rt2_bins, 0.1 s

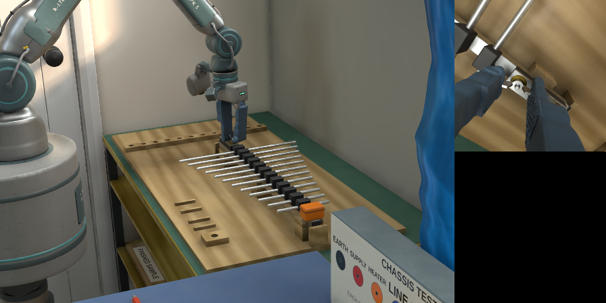R 559 75 94, 1 0 -100, -50 87 0, 30. Base. Camera 177 -1748 707, 19 92 -33, 97 -22 -5

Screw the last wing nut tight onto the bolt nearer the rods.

0 130 129 128 128 128 94 196 128 128 128
